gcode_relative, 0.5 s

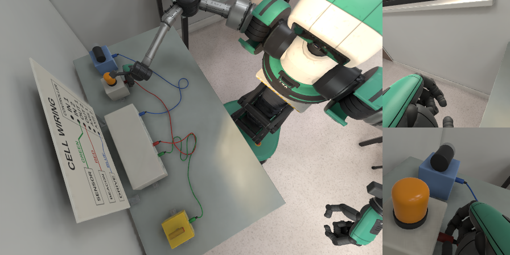R 565 -532 34, 35 -11 -93, -33 -95 -1, 1, tips 15 36 105, 18 58 107, 6 46 62, -10 43 56, -22 42 51. L 440 372 209, 22 -31 -92, -82 -57 0, 8, tips 17 -31 106, 18 -63 108, 7 -43 74, -10 -40 66, -22 -39 60. Base. Camera 669 42 814, -21 -24 -95, -74 68 0

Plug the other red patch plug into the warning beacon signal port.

T1 G91 G1 X-6.0 Y1.1 Z0.0 A0.0 B0.0 C0.0 S0.0
T1 M100 (thumb) -2.5 -9.2 6.5
T1 M100 (index) -2.0 7.9 7.5
T2 G91 G1 X0.0 Y0.0 Z0.0 A0.0 B0.0 C0.0 S7.5
M100 (base) 0.4 -0.2 0.0
